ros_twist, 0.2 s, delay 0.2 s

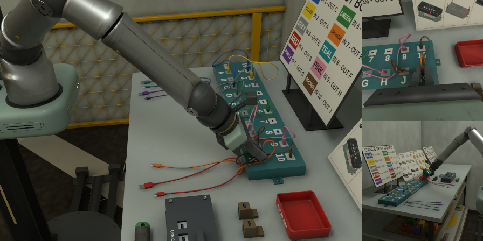R 648 -307 51, 65 -1 -76, -1 -100 0, 9. Camera 432 -1041 656, 3 83 -55, 100 -7 -5

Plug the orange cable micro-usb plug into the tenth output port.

twist: {linear: {x: -0.001, y: -0.001, z: -0.005}, angular: {x: 0.02, y: -0.02, z: 0.00}}
gripper: {position: 0.025}
